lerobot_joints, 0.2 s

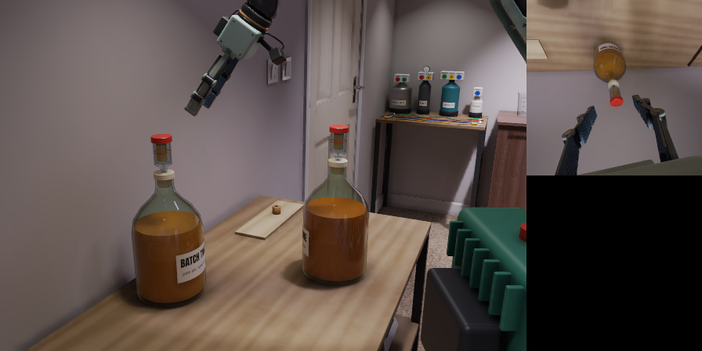R joints -18 28 7 74 -6 43 4, 687 273 440, 53 21 -82, -39 92 -1, 80. Torso joints 392. Base. Camera 47 1016 579, 53 -80 -29, -83 -55 -1
{"j1.pos": -18.0, "j2.pos": 28.4, "j3.pos": 7.3, "j4.pos": 73.7, "j5.pos": -6.3, "j6.pos": 43.1, "j7.pos": 3.5, "grip.pos": 58, "t1.pos": 392.1, "forward.pos": 0.0, "left.pos": 0.0, "turn_left.pos": 0.0}

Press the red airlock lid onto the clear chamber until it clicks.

{"done": true}
